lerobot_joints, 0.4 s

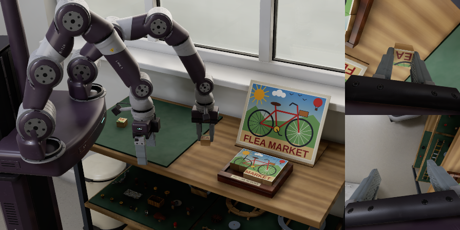R joints -22 19 3 129 0 28 22, 342 -74 251, 0 0 -100, 0 100 0, 94. L joints 12 44 25 87 -1 25 79, 467 279 99, -1 1 -100, -100 -1 1, 35. Torso joints 749. Base. Camera 739 -1333 1085, -21 85 -48, 98 21 -6
{"right_j1.pos": -22.2, "right_j2.pos": 18.9, "right_j3.pos": 3.4, "right_j4.pos": 129.3, "right_j5.pos": -0.2, "right_j6.pos": 28.4, "right_j7.pos": 22.4, "right_grip.pos": 100, "left_j1.pos": 12.2, "left_j2.pos": 43.5, "left_j3.pos": 24.9, "left_j4.pos": 86.5, "left_j5.pos": -1.1, "left_j6.pos": 25.2, "left_j7.pos": 79.4, "left_grip.pos": 37, "t1.pos": 749.2, "forward.pos": 0.0, "left.pos": 0.0, "turn_left.pos": 0.0}

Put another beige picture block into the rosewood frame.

{"right_j1.pos": -22.1, "right_j2.pos": 18.8, "right_j3.pos": 3.4, "right_j4.pos": 129.4, "right_j5.pos": -0.1, "right_j6.pos": 28.4, "right_j7.pos": 22.2, "right_grip.pos": 100, "left_j1.pos": 2.3, "left_j2.pos": 51.6, "left_j3.pos": 21.4, "left_j4.pos": 74.5, "left_j5.pos": 9.0, "left_j6.pos": 23.6, "left_j7.pos": 62.6, "left_grip.pos": 30, "t1.pos": 749.2, "forward.pos": 0.0, "left.pos": 0.0, "turn_left.pos": 0.0}
